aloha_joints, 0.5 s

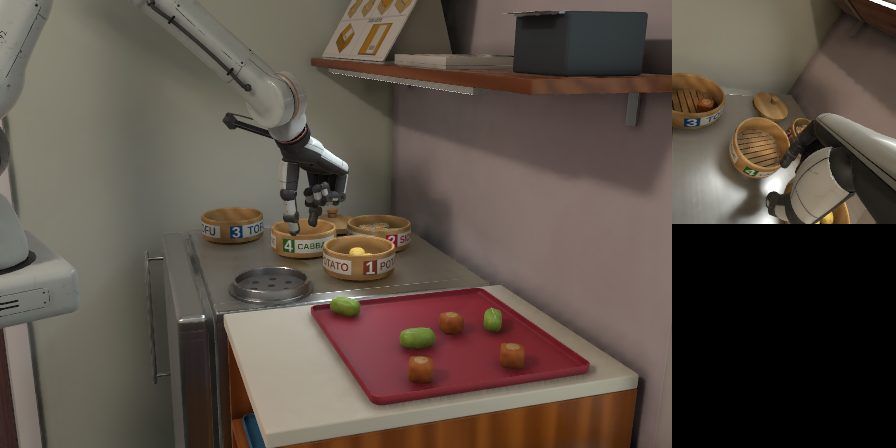R joints 21 20 112 47 39 -96, 635 -89 93, 0 8 -100, 93 36 2, 25, tips 21 34 176, 22 99 178, 9 62 105, -14 57 94, -30 55 84. Torso joints 536. Base. Camera -117 -1175 440, 59 77 -26, 79 -61 0
[0.367, 0.356, 1.949, 0.824, 0.674, -1.679, 0.19, 0.021, 0.034, 0.176, 0.022, 0.099, 0.178, 0.009, 0.062, 0.105, -0.014, 0.057, 0.094, -0.030, 0.055, 0.084, 0.536, 0.000, 0.000, 0.000]

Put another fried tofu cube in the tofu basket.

[0.564, 0.416, 1.864, 0.799, 0.663, -1.564, 0.19, 0.022, 0.034, 0.176, 0.021, 0.100, 0.178, 0.009, 0.062, 0.106, -0.014, 0.057, 0.094, -0.030, 0.055, 0.084, 0.536, 0.000, 0.000, 0.000]
